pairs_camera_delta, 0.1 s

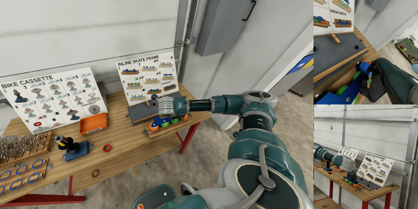R 109 79 635, 0 67 75, 74 -50 45, 7, tips 18 32 106, 18 61 108, 6 45 63, -11 43 56, -22 42 51. Base. Head -23 48. Camera 575, 0 -67 -74

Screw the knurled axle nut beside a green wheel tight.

position x=-1 y=-1 z=+0 rotation rx=-0.1 ry=+5.2 rz=+5.3 grip=-7 thumb thumb_x=+2 thumb_y=+11 thumb_z=-5 index index_x=+2 index_y=-13 index_z=-7 middle middle_x=+0 middle_y=+0 middle_z=+0 ring ring_x=+0 ring_y=+0 ring_z=+0 little little_x=+0 little_y=+0 little_z=+0 | base forward=+0 left=+0 turn_left=+0.0 | head pan=+0.1 tilt=+0.0
